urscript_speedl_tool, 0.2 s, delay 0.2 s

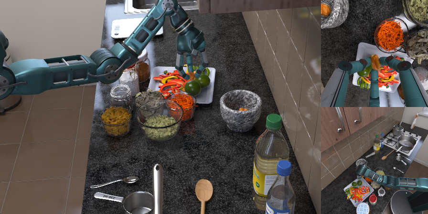R 46 917 1481, 2 100 -2, -92 3 40, 21, tips 0 -17 153, 17 10 153, -17 10 152. Camera 1951, -4 58 82, 100 6 0

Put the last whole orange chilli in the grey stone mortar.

speedl(in_tool([0.085, -0.207, 0.020, 0.17, -0.14, -0.32]), a=5)
rq_move(245)
set_thumb([0.000, 0.004, -0.005])
set_index([0.000, 0.000, 0.000])
set_middle([0.001, -0.006, -0.002])
